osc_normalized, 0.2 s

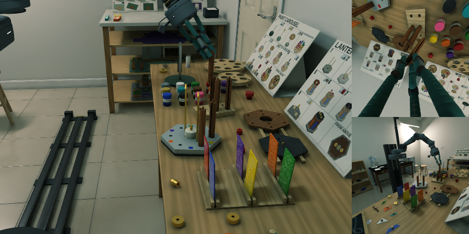R 798 148 1032, 55 -29 -78, -60 52 -61, 23. Base. Camera 563 -1033 1360, 9 90 -43, 100 -10 0

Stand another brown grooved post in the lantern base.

[-0.221, -0.135, 0.086, 0.052, 0.019, -0.139, 0.72, 0.000, 0.000, 0.000]
